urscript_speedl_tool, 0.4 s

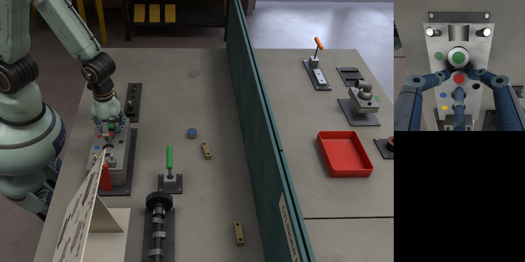R -263 867 919, 0 100 0, 89 0 -46, 35, tips 0 -27 146, 22 12 146, -21 12 146. Base. Camera 977, 2 68 73, 100 -3 0

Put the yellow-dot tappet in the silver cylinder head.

speedl(in_tool([0.037, -0.027, -0.106, 0.00, 0.00, -0.09]), a=5)
rq_move(187)
set_thumb([0.000, 0.000, 0.000])
set_index([0.002, 0.002, 0.000])
set_middle([-0.007, 0.005, 0.000])
set_base([0.000, 0.000, 0.000])
